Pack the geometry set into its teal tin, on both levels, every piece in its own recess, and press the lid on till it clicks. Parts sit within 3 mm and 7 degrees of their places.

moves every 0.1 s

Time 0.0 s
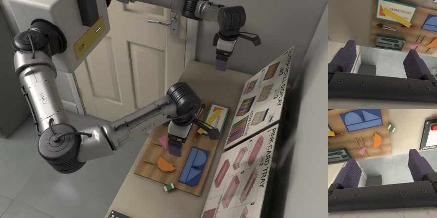C548 R510701392500600500463500407094e435666361 L553695479500600500463500407094e529681550

R500500500500500500460
R499503500500499500460 L500499499
R497507500501497500460 L501498498e501495501
R494513499502494499500 L501497497e503489500
R491520498503491498460 L501495496e503488499
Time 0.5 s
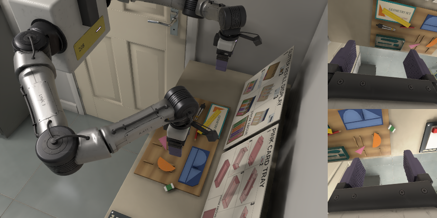C548 R508706392501600502469502405072e434667360 L553694478500600500463500407094e529678550

R488528498504488498460 L502493494e503487496
R486534498505485497464 L502491491e502488493
R485538497505483496500 L503490491e502486494
R483541497505482496500 L502490490e503480494
R482542497506481496500 L503490490e503478494
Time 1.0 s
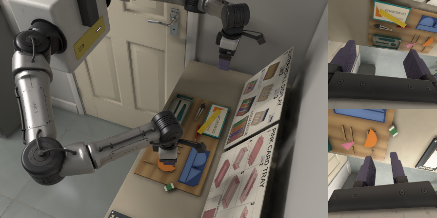C548 R500725391505599512499512401031e423675357 L554689473500600500463500407094e531670547

R482542497506481495500 L503489490e502479494
R483540497505482494500 L503489490e501482493
R484538498504483494500 L502490490e501482491
R485535498504485495500 L502491491e500485493
R487530498503487496500 L502492493e500488493
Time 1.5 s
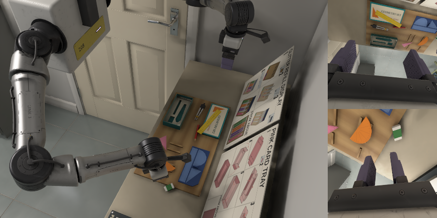C548 R492745389509597523531519407031e412682356 L556683468500600500463500407094e531661543

R491522498502490496500 L502494495e500489496
R494515499502494497500 L502497497e500490499
R496508499501497498500 L501498498
hold
R500500499500500500500
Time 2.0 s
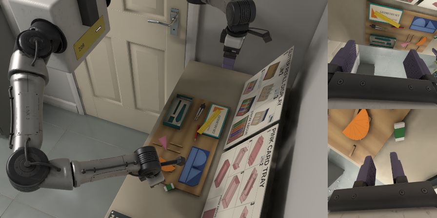C548 R489751389511596525540519410031e409684356 L556682467500600500463500407094e531657542

hold
hold
hold
B502500500
B511500500
R501500500 B524500500
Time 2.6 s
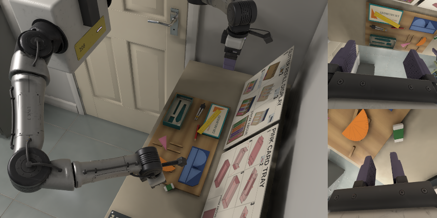C548 R491751388510596525539520410031e410684356 L558683466500600500463500407094e533657541

L503498499 B532500500
B530500500
B516500500
hold
hold
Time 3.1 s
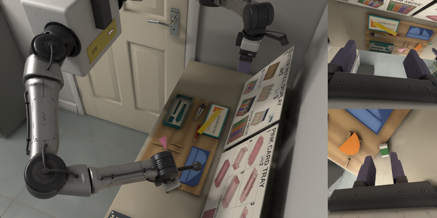C548 R501751384510596525540519410031e421684352 L568682462500600500463500407094e543657537

hold
hold
hold
hold
hold
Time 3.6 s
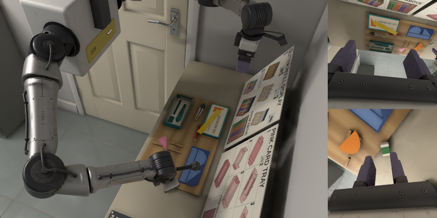C548 R501751384511596525540519410031e420684352 L567682462500600500463500407094e543657537

hold
R500501499
R500504499
R499507499
R499510499
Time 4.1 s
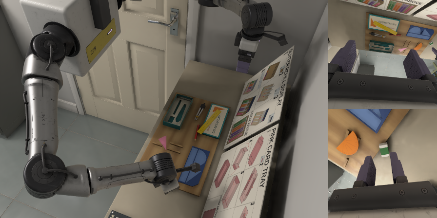C548 R501753384511596525539519410031e420685352 L567682462500600500463500407094e543657537

R499512499
R499513500
R500513501
R501511502
R501508502
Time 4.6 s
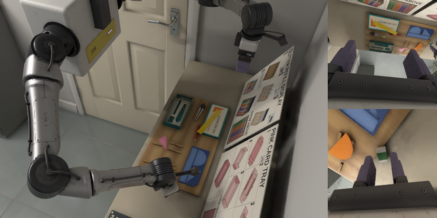C548 R501759384511596525540519410031e421687353 L567682462500600500463500407094e543657537

R501506501
R501506501
R500506502
R500506503
R501507502
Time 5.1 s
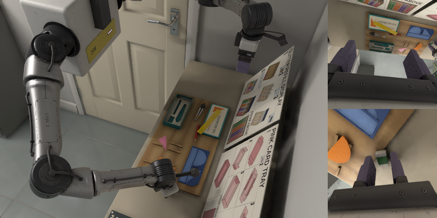C548 R501763385511596525540519410031e422689354 L567682462500600500463500407094e543657537

R501506501
R501504501
hold
hold
R500500499500500500485
hold
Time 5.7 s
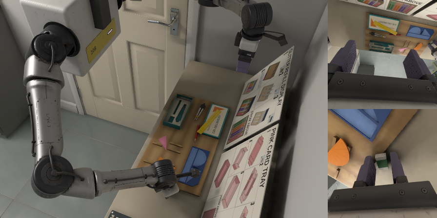C548 R501764385511596525540519410031e423690354 L567682462500600500463500407094e543657537

R500500500
hold
hold
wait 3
R500497500
R500493501500499500500
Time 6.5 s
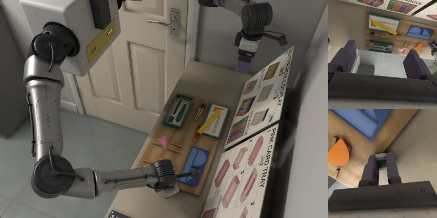C548 R501764386511596525540519410019e423690354 L567682462500600500463500407094e543657537

R500486503
R500479508499498500500
R501477518498495499500
R501481530498491499500
R501489543497488499500
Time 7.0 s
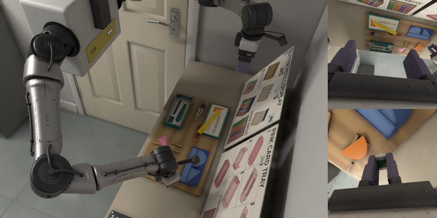C548 R501754393510597524547517413019e424688354 L567682462500600500463500407094e543657537

R502496552495486498500e525506508
R502500557494485498500
R502500559494484499500
R502500559494484499500
R502500559494484499500
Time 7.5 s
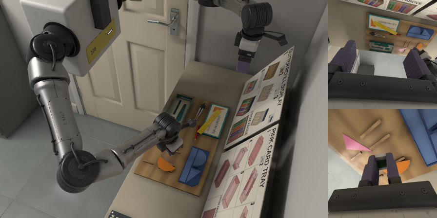C548 R503753423507599516569507428019e440693361 L567682462500600500463500407094e543657537

R501500559494484500500
R501500558494484500500
R502500557494484500500e545507537
R502500554494485501500
R502500546494488501500
